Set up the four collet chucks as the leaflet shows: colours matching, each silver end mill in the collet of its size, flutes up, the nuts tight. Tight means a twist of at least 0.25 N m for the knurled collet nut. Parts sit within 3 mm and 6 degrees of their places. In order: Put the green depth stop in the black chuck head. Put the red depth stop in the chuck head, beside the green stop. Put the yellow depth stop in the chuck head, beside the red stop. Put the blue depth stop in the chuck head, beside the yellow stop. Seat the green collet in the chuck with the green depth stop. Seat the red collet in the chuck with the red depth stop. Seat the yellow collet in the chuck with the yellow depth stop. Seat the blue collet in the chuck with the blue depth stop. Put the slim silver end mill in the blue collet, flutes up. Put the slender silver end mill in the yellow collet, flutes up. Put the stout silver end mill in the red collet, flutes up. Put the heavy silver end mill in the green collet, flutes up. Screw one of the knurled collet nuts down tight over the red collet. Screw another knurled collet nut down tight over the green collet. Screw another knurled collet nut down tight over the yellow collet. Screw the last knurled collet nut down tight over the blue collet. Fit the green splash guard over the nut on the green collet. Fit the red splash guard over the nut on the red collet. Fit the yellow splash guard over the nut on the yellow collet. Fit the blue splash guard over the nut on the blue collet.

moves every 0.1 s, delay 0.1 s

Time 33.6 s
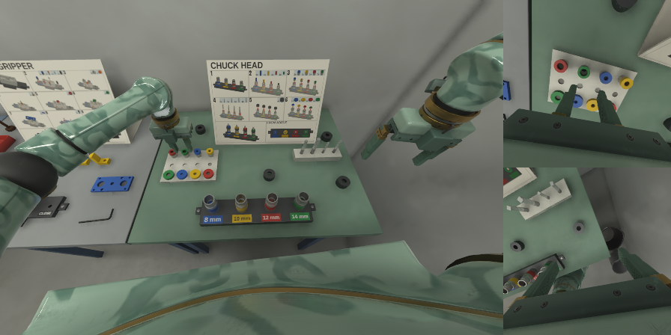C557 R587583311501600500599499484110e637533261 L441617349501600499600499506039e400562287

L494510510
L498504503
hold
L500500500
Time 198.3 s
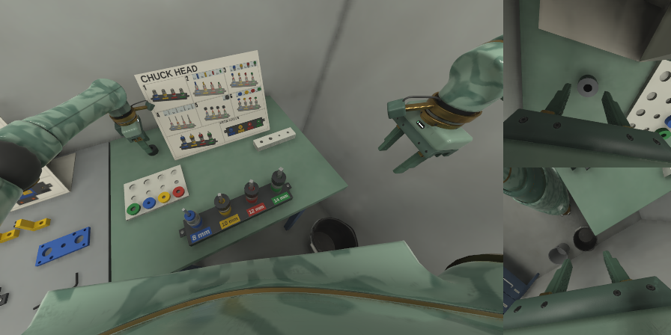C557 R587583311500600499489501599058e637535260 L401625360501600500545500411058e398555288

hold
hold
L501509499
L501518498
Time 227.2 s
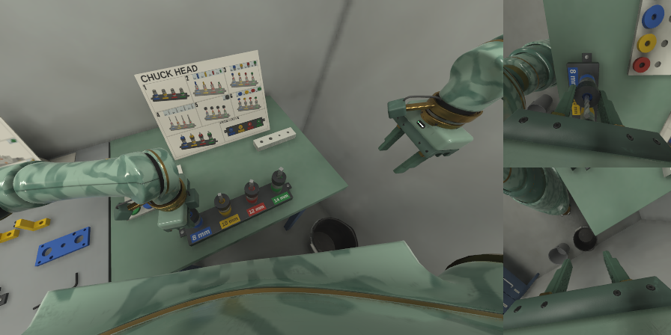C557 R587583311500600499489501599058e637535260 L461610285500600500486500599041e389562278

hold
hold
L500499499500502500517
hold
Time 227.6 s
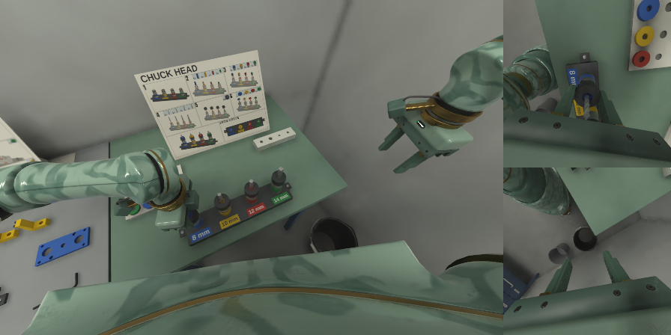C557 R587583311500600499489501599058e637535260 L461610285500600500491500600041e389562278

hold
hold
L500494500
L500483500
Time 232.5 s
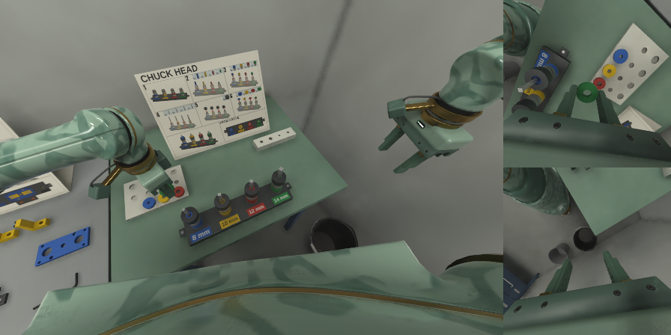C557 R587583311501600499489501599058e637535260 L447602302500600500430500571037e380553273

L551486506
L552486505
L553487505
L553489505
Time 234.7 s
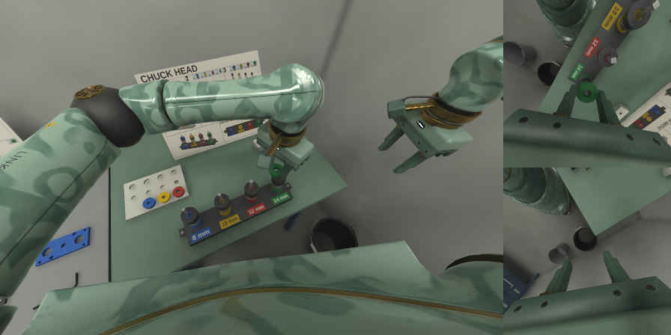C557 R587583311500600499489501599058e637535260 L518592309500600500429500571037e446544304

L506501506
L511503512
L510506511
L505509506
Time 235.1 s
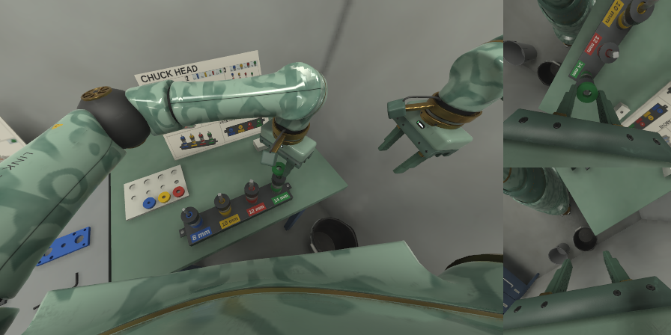C557 R587583311500600499489501599058e637535260 L521593312500600500430500571037e449544304

L501510502
L500511500
L500516499
L500522499
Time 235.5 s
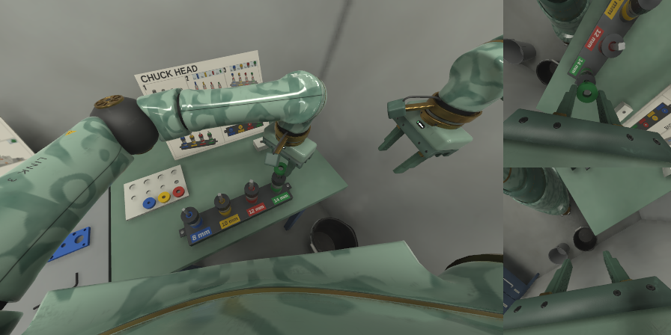C557 R587583311500600499489501599058e637535260 L522597314500600500430500571037e450548303

L500520499
L500514499
L500507499
hold
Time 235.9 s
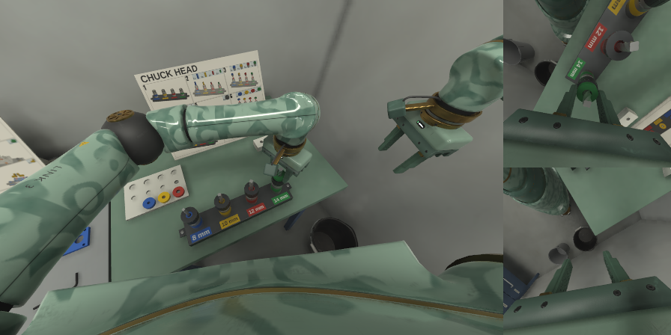C557 R587583311500600499489501599058e637535260 L522605313500600500429500571037e450553302

hold
hold
L499500500500500500511
hold
hold
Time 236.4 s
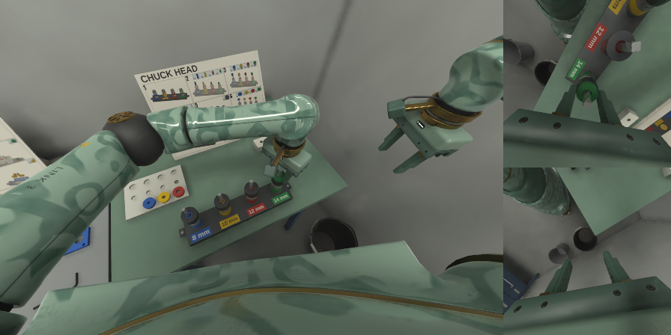C557 R587583311500600499489501599058e637535260 L522605313500600500429500571048e450554302

hold
L500493500
L500482500
L500473500
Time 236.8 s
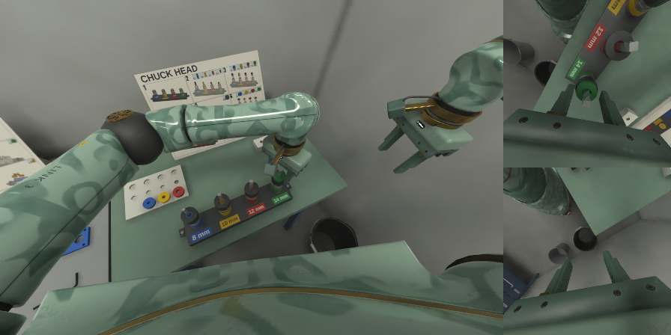C557 R587583311500600499489501599058e637535260 L522604314500600500429500571048e450553302

L498471499
L489474499500502500503
L473482499500504500500
L459491499500505501500
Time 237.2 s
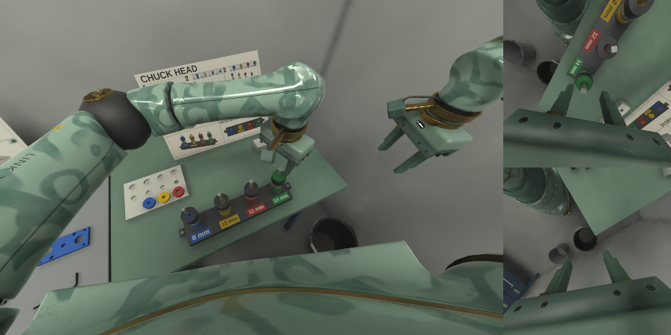C557 R587583311500600499489501599058e637535260 L519592313501600500431500572051e448545304

L450499499500506501500e453505498
L447506499499506500500
L446510499499506500500
L446513499499506501500
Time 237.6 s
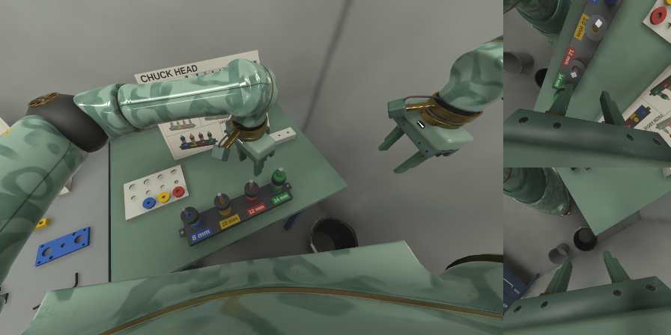C557 R587583311500600499489501599058e637535260 L498592313501600501437500578051e429546303

L446515498499506501500
L447517498500507501500
L448519499500507501500
L449522499499506501500e460522469
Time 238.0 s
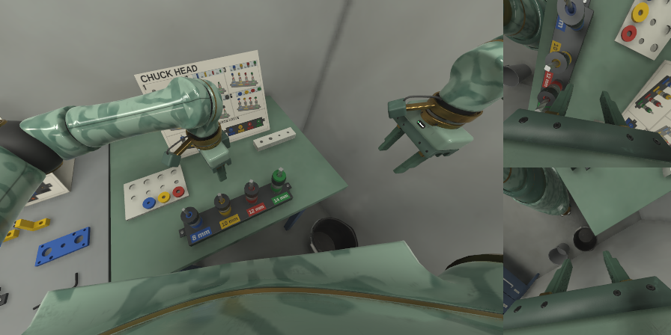C557 R587583311500600499489501599058e637535260 L475599313501600501445500584051e408552295

L450523498499506501500
L451525498500506501500
L453527499500506500500
L458530499500506500500
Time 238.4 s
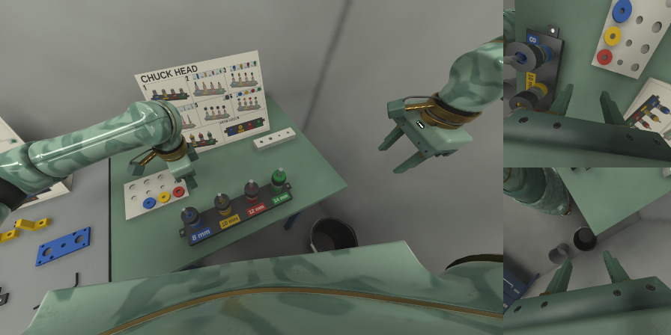C557 R587583311500600499489501599058e637535260 L454610313500600500453500588051e391561281

L463533499500506501500
L474530499500505501500
L486522499
L495513499501501500500
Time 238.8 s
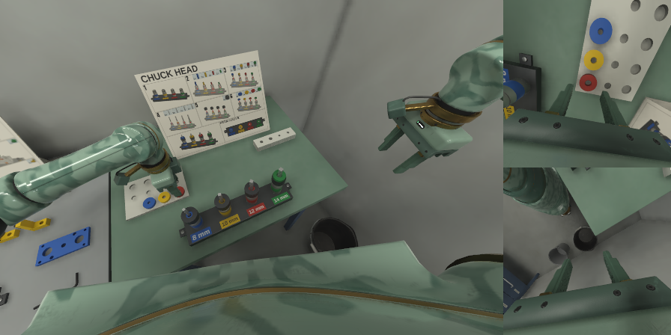C557 R587583311500600499489501599058e637535260 L440623313500600500460500592051e384568268

L499506500
L500501500
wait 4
L501499500
hold
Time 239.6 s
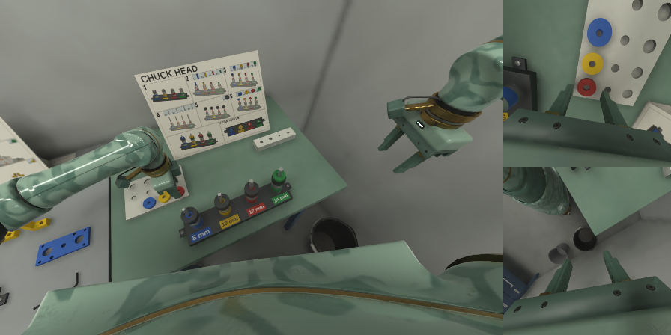C557 R587583311500600499489501599058e637535260 L440625313500600501460499592051e383569266

hold
hold
L500507499
L499513498
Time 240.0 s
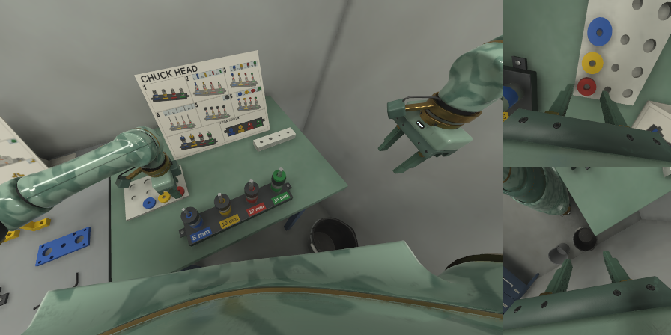C557 R587583311500600499489501599058e637535260 L440625313500600501460499592051e383569267

L499513499
L500509499
L500505499
hold
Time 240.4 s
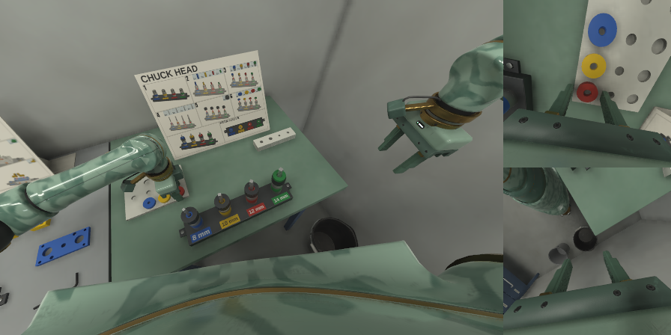C557 R587583311500600499489501599058e637535260 L440630313500600501460500592051e384572265

L500500500
L500500500500500500480
hold
hold
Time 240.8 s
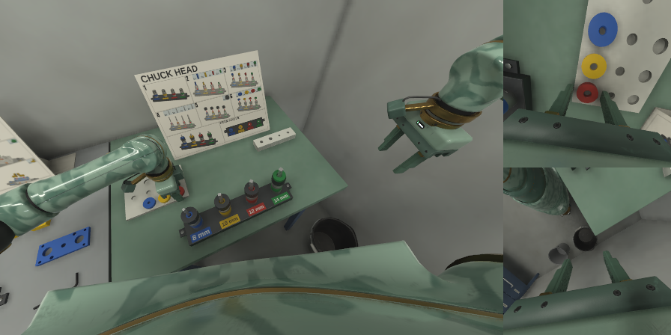C557 R587583311500600499489501599058e637535260 L440631313500600501460500592037e384572265

hold
L500497500
L502486500500500500493
L504474499499500500504
L511463497
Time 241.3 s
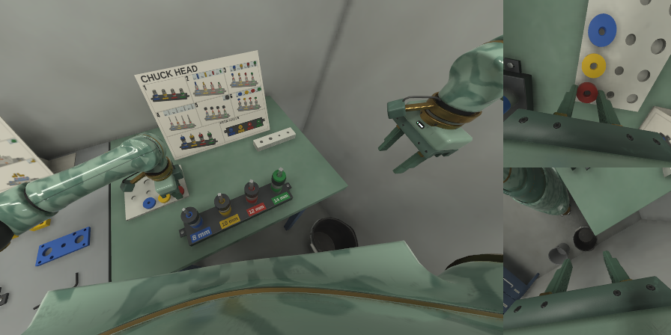C557 R587583311500600499489501599058e637535260 L440628313500600501460499592036e384571266

L520457496
L529459495
L536462494
L542467492
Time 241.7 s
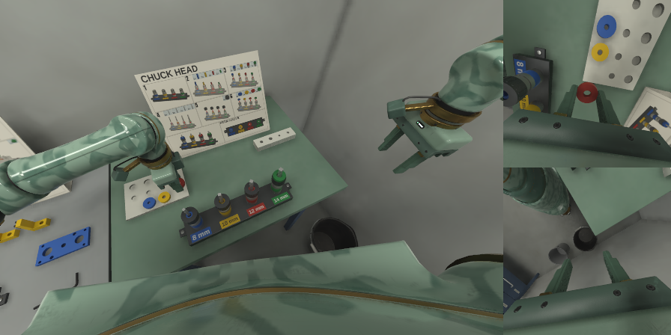C557 R587583311500600499489501599058e637535260 L448612311500600500461500592036e385563274

L544472492
L547475491
L548479491500500499500
L549482491
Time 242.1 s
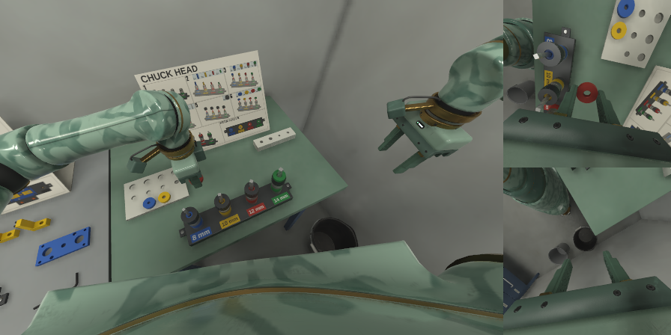C557 R587583311500600499489501599058e637535260 L466599308500600500461500592036e397554288

L549485491e543489525
L548488491
L544492492
L532496494
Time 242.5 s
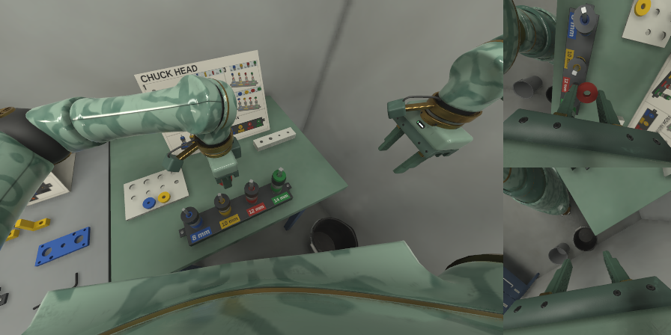C557 R587583311500600499489501599058e637535260 L487592304500600500461500592036e415548299

L520500495
L509500498
hold
hold
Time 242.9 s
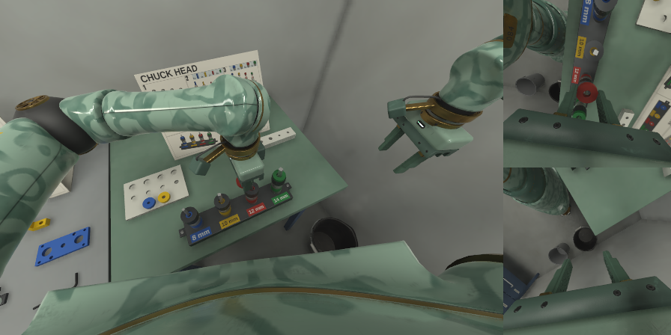C557 R587583311500600499489501599058e637535260 L497592302500600500461500592036e425546302

hold
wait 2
L499500499
hold
hold
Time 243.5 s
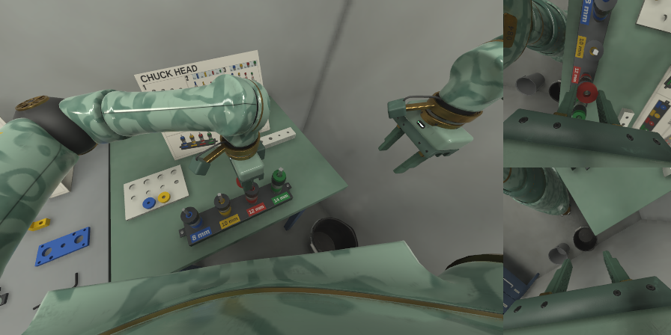C557 R587583311500600499489501599058e637535260 L497592302501600500461500592036e424546302

hold
L507502504
L514505507
L513507506
L507509503
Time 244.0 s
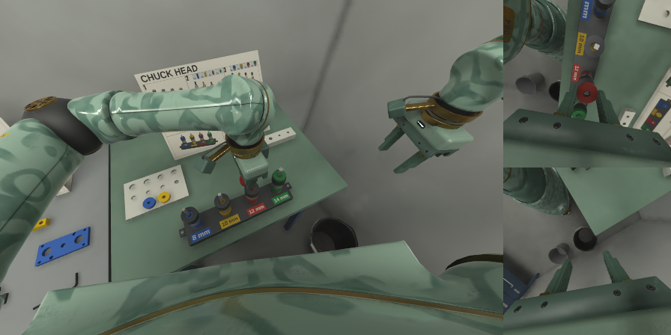C557 R587583311500600499489501599058e637535260 L500593303500600499461501592036e428547303

L502510500
L500510499
L500516499
L500522499
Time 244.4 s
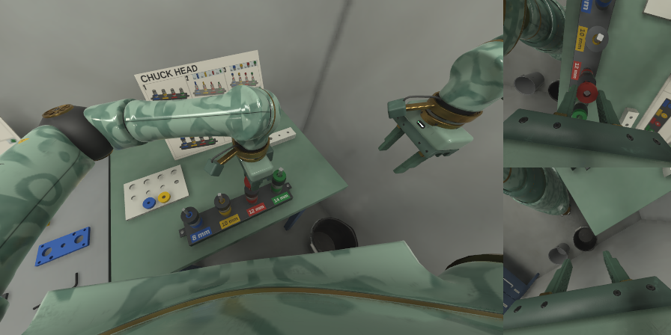C557 R587583311500600499489501599058e637535260 L502597304501600500461501592036e429551302

L500520499e501520494
L500513500
L500507500
hold
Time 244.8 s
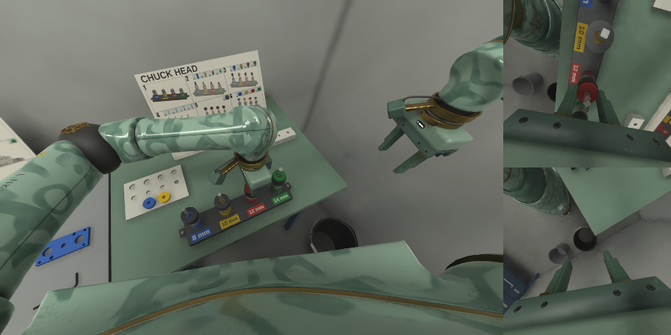C557 R587583311500600499489501599058e637535260 L502605304501600500461501592036e429559300

hold
hold
L500500499500500500512
hold
hold
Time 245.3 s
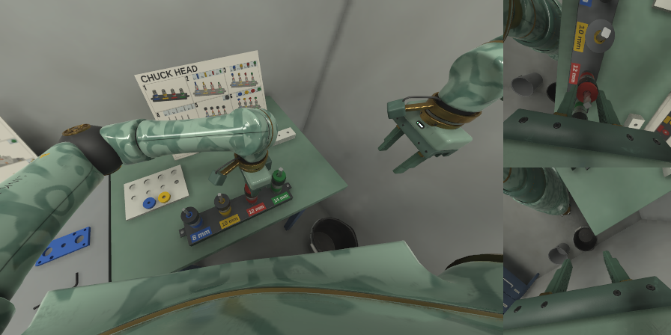C557 R587583311500600499489501599058e637535260 L502606304500600500461500592038e429559300

hold
L499493500
L500481500
L499473500501500501500
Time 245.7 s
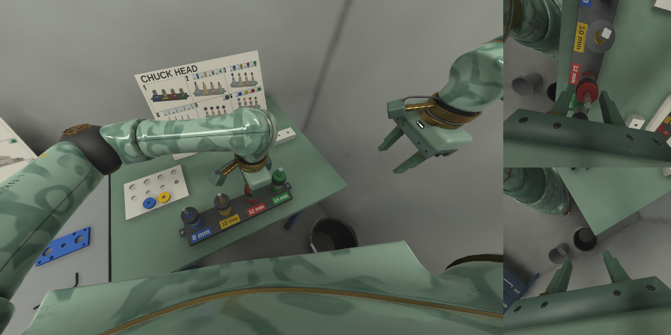C557 R587583311500600499489501599058e637535260 L502605304500600500461500592048e429558300

L498470500
L488474500500500500503
L471483501499499500500
L456493502499498500500
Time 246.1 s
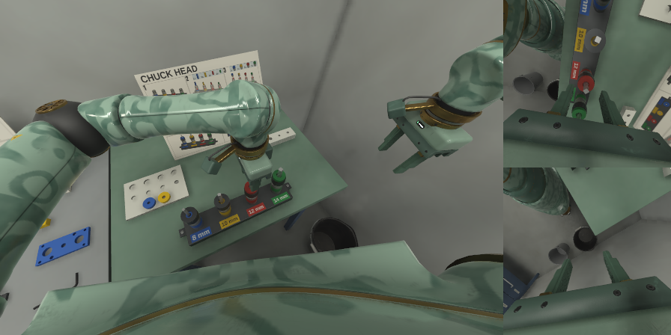C557 R587583311500600499489501599058e637535260 L499593304500600501461499592051e427548303

L448502502e451506483
L446509502500498500500e450513477
L446513502e452514473
L446517502500498501500e454516469
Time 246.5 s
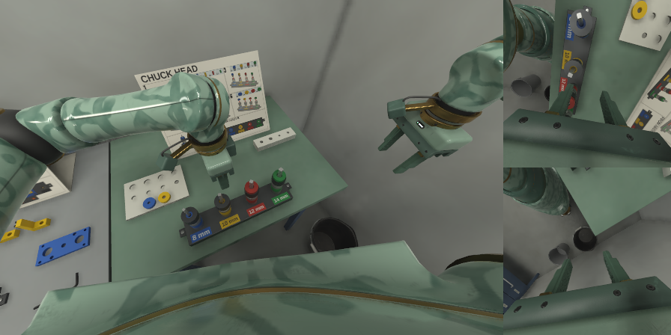C557 R587583311500600499489501599058e637535260 L479593305501600501458500591051e408549296

L447520502
L447522502499498501500
L449524502
L451526502500498501500
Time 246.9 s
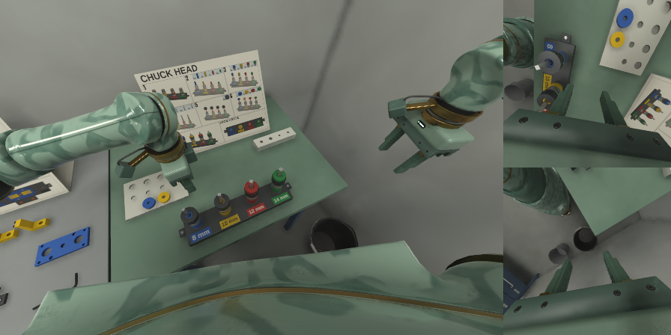C557 R587583311500600499489501599058e637535260 L456601307500600500456500590051e389556281

L452529501
L457532501500498500500
L463536501500498500500
L473533501
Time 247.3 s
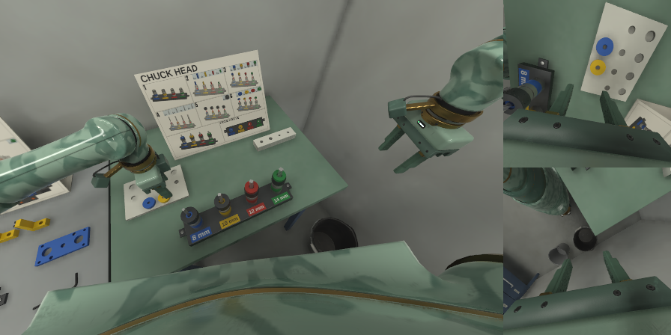C557 R587583311500600499489501599058e637535260 L436613308500600500454500589051e378561264

L486524500501499501500
L495515500
L499506500
hold
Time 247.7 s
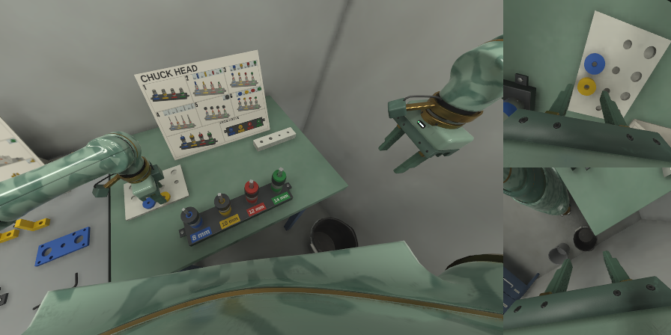C557 R587583311500600499489501599058e637535260 L429625308500600500452500588051e376565258

hold
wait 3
L501499500
hold
hold
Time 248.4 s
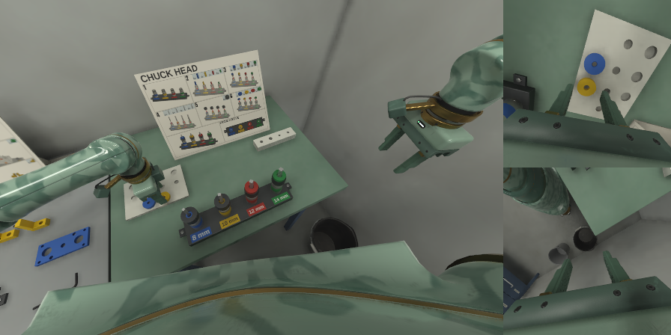C557 R587583311500600499489501599058e637535260 L429625308500600501452499588051e376565258

L500500500
hold
L500503499
L499510499
L499513499
L500512499
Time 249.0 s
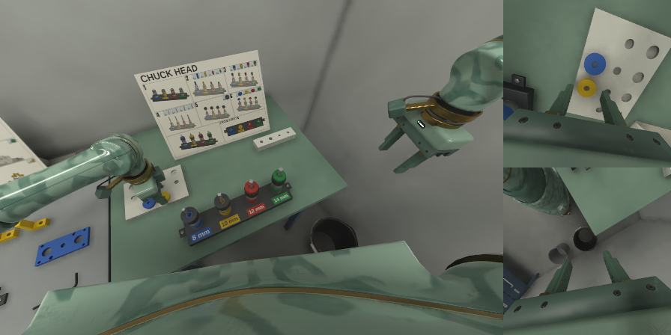C557 R587583311500600499489501599058e637535260 L429627308500600501452499588051e377566258

L500507499
L500503499
hold
hold
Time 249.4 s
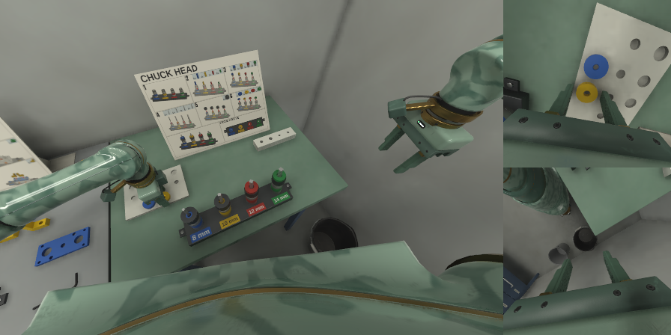C557 R587583311500600499489501599058e637535260 L429630308500600501452499588051e377568257

L500500500500500500480
hold
hold
hold
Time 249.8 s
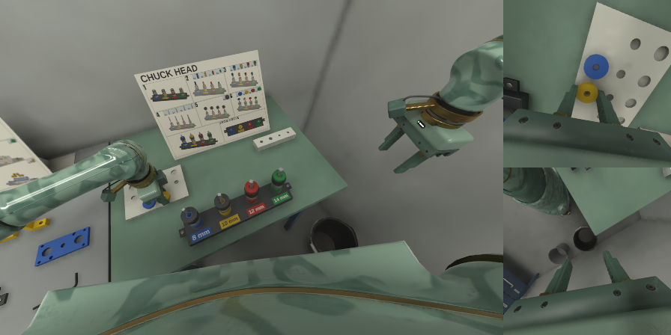C557 R587583311500600499489501599058e637535260 L429630308500600500452499588036e377568257

L500497499500500500493
L502486499500500499504
L505473498
L513461496
L523456493
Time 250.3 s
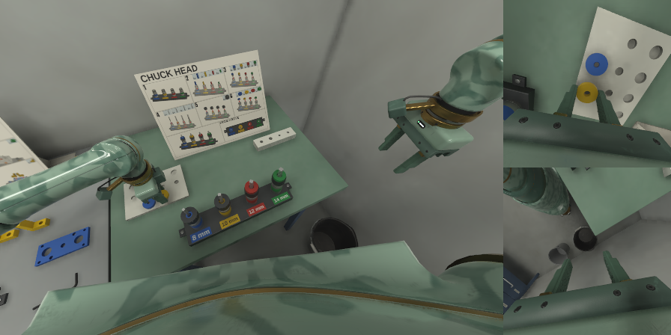C557 R587583311500600499489501599058e637535260 L430624308500600501452499588036e376565258

L532458490499500500500
L538462488
L542467487
L544471486
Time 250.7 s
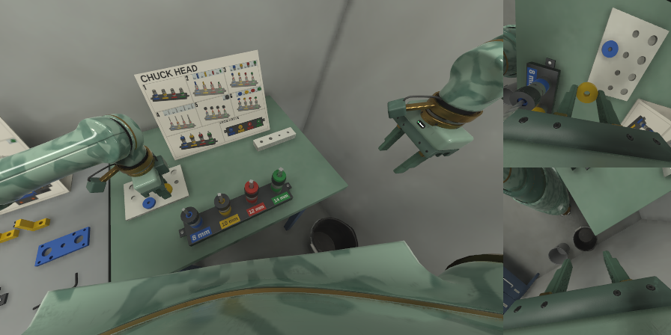C557 R587583311500600499489501599058e637535260 L442607304500600501452499588036e379558268

L547474485
L549477484
L547481485
L543485486
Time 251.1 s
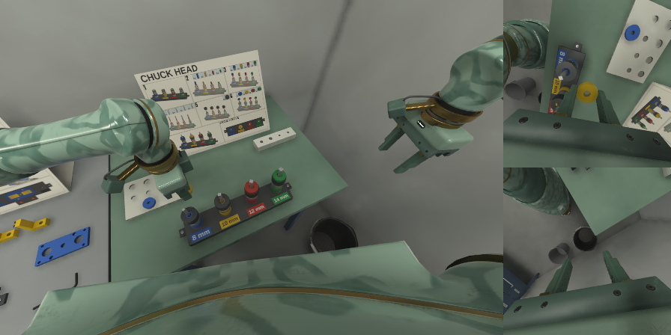C557 R587583311500600499489501599058e637535260 L462596297500600500452500588036e391551284

L533491489
L521497493
L510500496500500499500
hold
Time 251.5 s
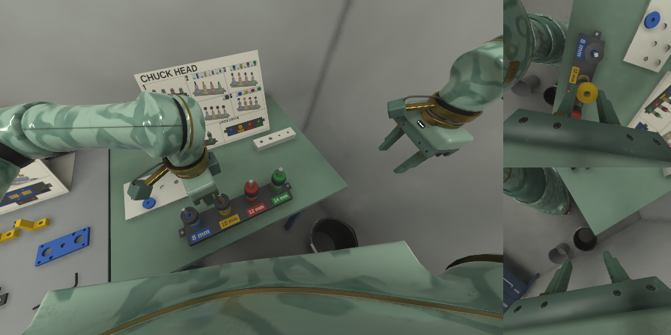C557 R587583311500600499489501599058e637535260 L476592292500600500452500588036e404546295

hold
hold
L508501504e508505503
L515504508
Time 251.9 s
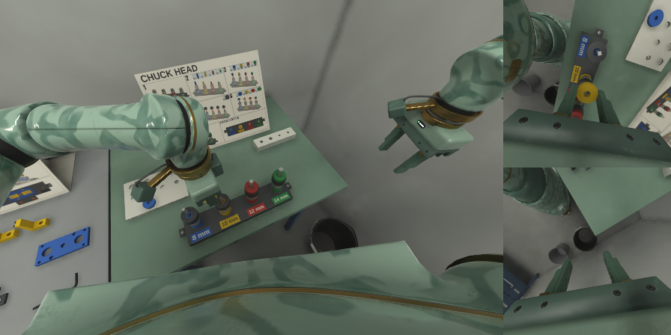C557 R587583311500600499489501599058e637535260 L476592292500600500452500588036e404546295

L513507507
L507509503
L502510501
L500510500
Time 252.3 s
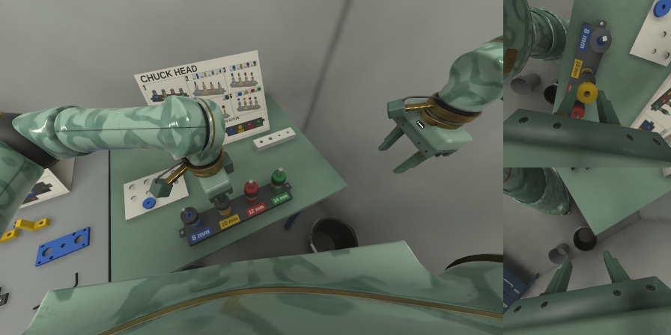C557 R587583311500600499489501599058e637535260 L481595295500600500452500588036e409550296

L499516500
L500522499
L500520499
L499513499
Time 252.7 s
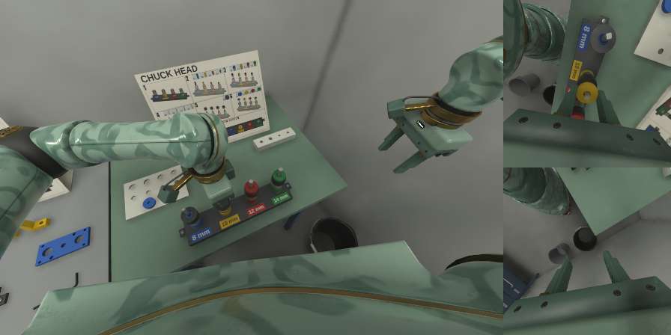C557 R587583311500600499489501599058e637535260 L481602295500600500452500588036e409556295

L499506500
L500502499
hold
hold
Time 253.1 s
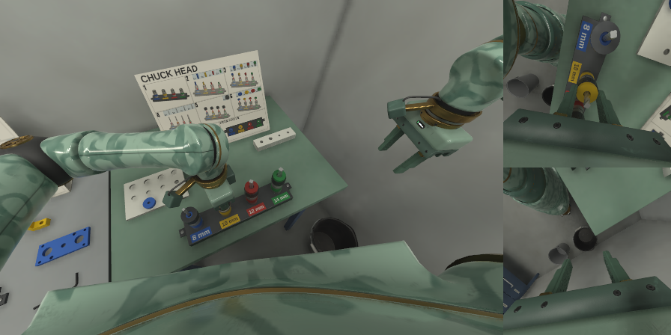C557 R587583311500600499489501599058e637535260 L481606295500600500452500588036e409559294

L500500500500500500512
hold
hold
hold
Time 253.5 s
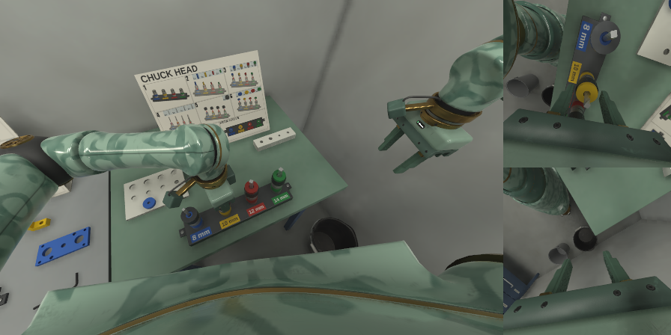C557 R587583311500600499489501599058e637535260 L481606295500600500452500588048e409559294

L500497500
L500487500
L500477500
L497473500
L491475500500499500503e492481501
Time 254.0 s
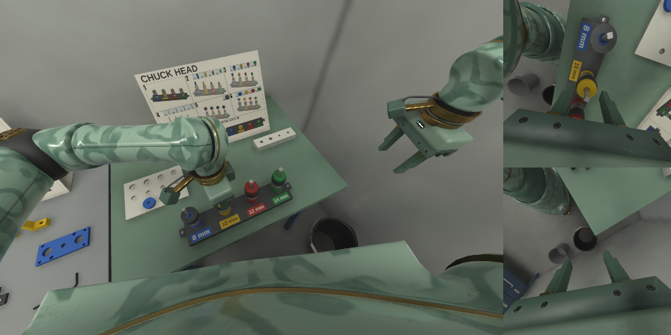C557 R587583311500600499489501599058e637535260 L481601295500600500452500588048e409554295

L475487503e477492490
L459499505500498500500e462502477
L450509505500497500500e455510467
L448514505500497500500e457513461
